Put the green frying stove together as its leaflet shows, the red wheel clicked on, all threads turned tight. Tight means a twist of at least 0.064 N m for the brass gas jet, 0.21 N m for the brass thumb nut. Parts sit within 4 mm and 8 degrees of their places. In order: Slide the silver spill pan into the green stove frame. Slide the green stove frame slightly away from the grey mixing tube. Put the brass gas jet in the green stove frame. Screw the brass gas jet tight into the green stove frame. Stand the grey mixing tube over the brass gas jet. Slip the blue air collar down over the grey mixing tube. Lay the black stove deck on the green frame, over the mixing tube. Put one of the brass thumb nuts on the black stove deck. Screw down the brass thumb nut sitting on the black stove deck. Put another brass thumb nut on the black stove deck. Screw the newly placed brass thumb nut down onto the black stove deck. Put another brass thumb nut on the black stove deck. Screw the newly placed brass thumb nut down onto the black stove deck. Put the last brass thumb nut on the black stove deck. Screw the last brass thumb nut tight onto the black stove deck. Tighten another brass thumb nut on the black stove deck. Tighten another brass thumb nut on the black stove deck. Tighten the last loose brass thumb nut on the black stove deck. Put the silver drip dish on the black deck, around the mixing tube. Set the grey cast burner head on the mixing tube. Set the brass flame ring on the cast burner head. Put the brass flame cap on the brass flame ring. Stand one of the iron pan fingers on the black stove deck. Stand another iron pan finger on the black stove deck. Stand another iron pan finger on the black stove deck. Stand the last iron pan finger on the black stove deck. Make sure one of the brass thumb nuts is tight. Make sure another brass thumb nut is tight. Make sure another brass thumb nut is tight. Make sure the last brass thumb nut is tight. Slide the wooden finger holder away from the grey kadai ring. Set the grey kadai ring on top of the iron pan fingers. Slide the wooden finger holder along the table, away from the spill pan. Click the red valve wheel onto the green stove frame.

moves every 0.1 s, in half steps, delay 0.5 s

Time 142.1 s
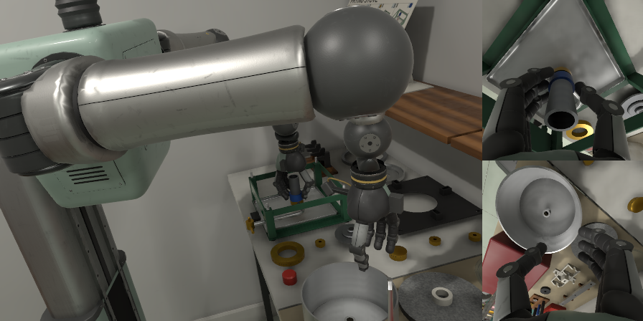C523 R544620398499600500563501577049t500465645i523532646m500533646r477533647e524520334 L520647512502600502583499444041t500529645i523477646m500470647r477476646e475532552

hold
L496494500
L494482500
L496464500
L498464500
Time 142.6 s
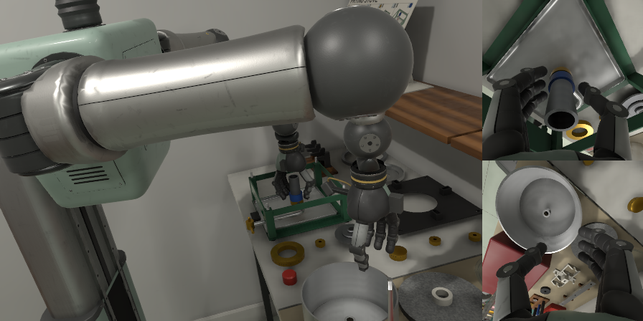C523 R544620398499600500563501577049t500465645i523532646m500533646r477533647e524520334 L520647512502600502583499444051t500535645i523467647m500466646r477467647e475532553

L496480498
hold
L500498498
hold
hold
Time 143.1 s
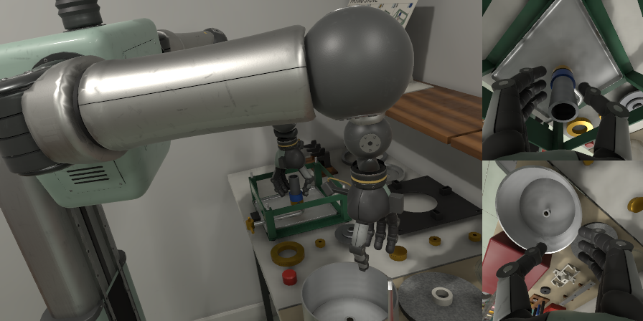C523 R544620398499600500563501577049t500465645i523532646m500533646r477533647e524519334 L520642513502600502583499444051t500535645i523467647m500466646r477467647e472530554

L502468506500498502500t500502500i500498500m500499500r500498500
L509434513502492502500t500504500i500496500m500496500r500496500
L521416515502486500500r500496500
L537416508502480498500m500497500
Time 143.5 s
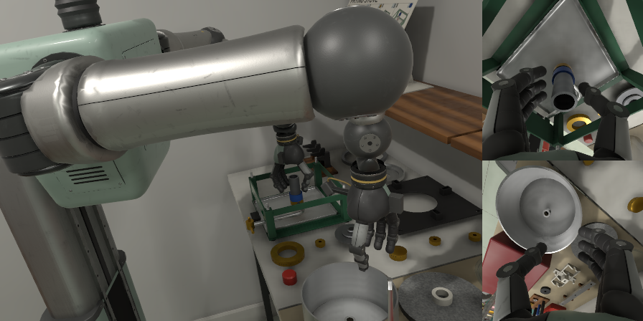C523 R544620398499600500563501577049t500465645i523532646m500533646r477533647e524520334 L520641513502600502583499444051t500535645i523467647m500466646r477467647e472530554

L569436489499472492500
L598464469499468486500e567484475
L609488459499466486500e582484462
L611502454497466486500
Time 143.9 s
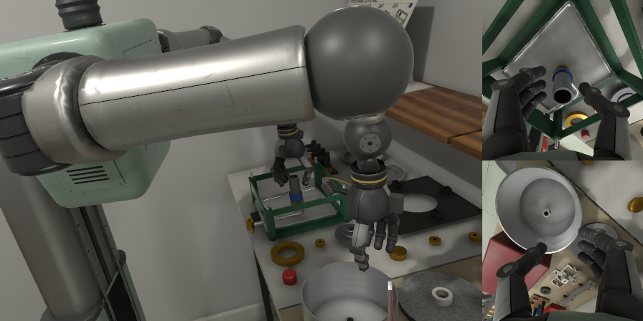C523 R544620398499600500563501577049t500465645i523532646m500533646r477533647e524519334 L521634514501600502584500446052t500536645i523466647m500465646r477466647e470528554

L611512450497466486500
L605522449497466486500
L595536448495468486500
L587550446495470484500
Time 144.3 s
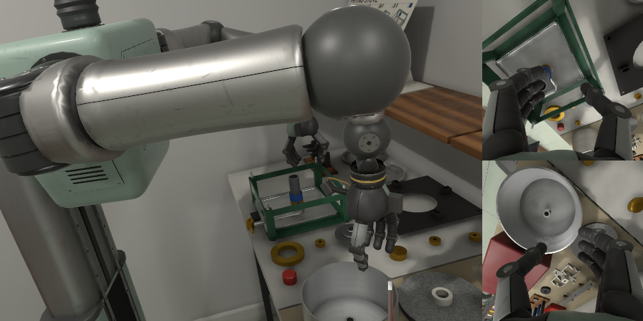C523 R544620398499600499563501577049t500465645i523532646m500533646r477533647e524519334 L539620512508600503594493467058t500538645i523463647m500463646r477463647e481524550

L567572449495470484500
L543588455495474486500
L520588471497480492500
L505572486498488496500e520536469
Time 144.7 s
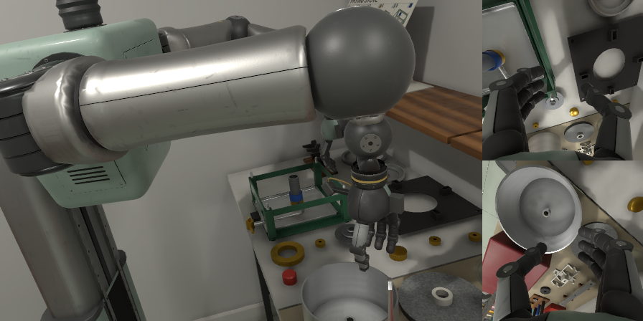C523 R544620398499600500563501577049t500465645i523532646m500533646r477533647e524519334 L564624501516599504598484493058t500538645i523463647m500463646r477463647e499527538

L498540494498494498500e509522483
L496510498e504506494
Le504500496
hold
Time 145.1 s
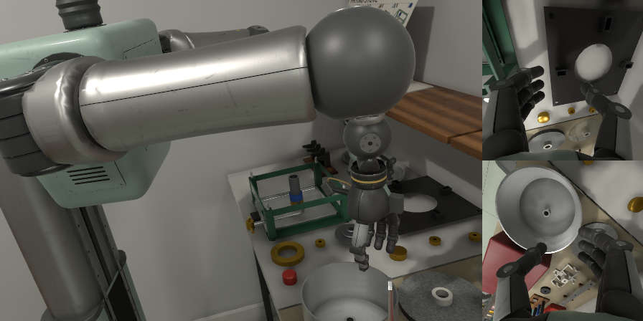C523 R544620398499600500563501577049t500465645i523532646m500533646r477533647e524519334 L578641491524597505596475514058t500538645i523463647m500463646r477463647e508538528

L498498500
L500504502
L500512506
L498522504
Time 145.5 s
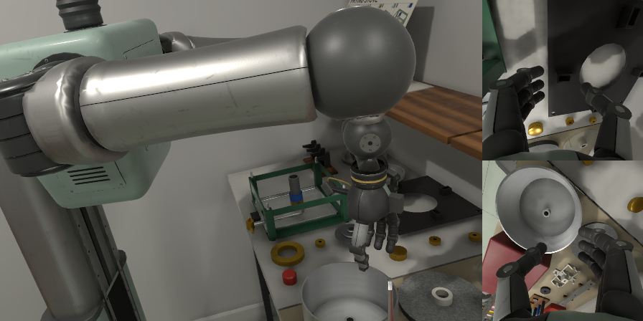C523 R544620398499600500563501577049t500465645i523532646m500533646r477533647e524520334 L578649491525597505595475518058t500538645i523463647m500463646r477463647e509539526

L498532500
L498534498
L498528498
L498514498
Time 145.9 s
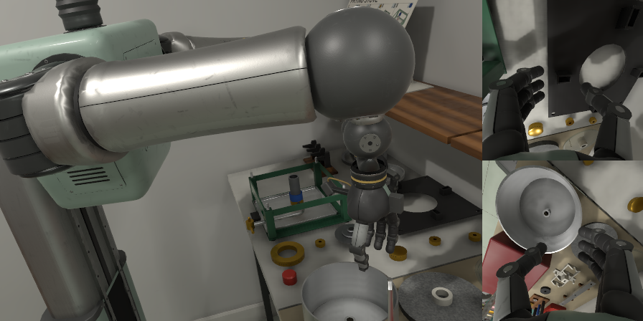C523 R544620398499600500563501577049t500465645i523532646m500533646r477533647e524520334 L578650491525597505595475518058t500538645i523463647m500463646r477463647e509540526

hold
Li500499500
Lr500499500
Lt500498500i500501500m500501500r500501500
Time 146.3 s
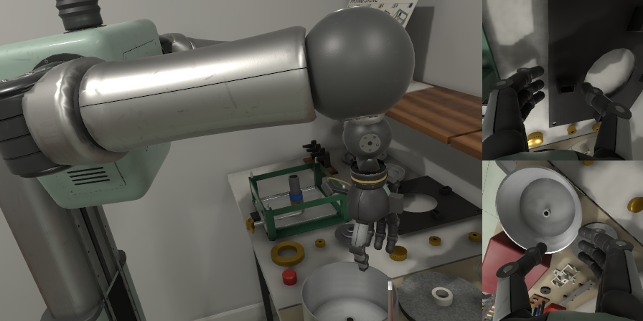C523 R544620398499600500563501577049t500465645i523532646m500533646r477533647e524520334 L578657492525597505595475518058t500538645i523463647m500463646r477463647e510544523

L498494498t500495500i500505500m500505500r500505500
L498484498t500491500i500508500m500508500r500508500
L498484500t500489500i500511500m500511500r500511500
Lt500488500i500512500m500511500r500512500
Lt500489500i500511500m500511500r500511500
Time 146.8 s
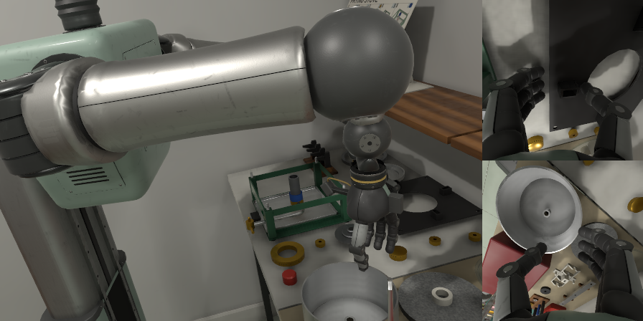C523 R544620398499600500563501577049t500465645i523532646m500533646r477533647e524520334 L578658492525597505595475518057t500538645i523464646m500463646r477464646e510544523

Lt500495499i500502500m500501500r500501500
Lt500485495i500505498m500505498r500505498
Lt500476491i500510496m500509497r500510496
Li500512496m500511497r500512496
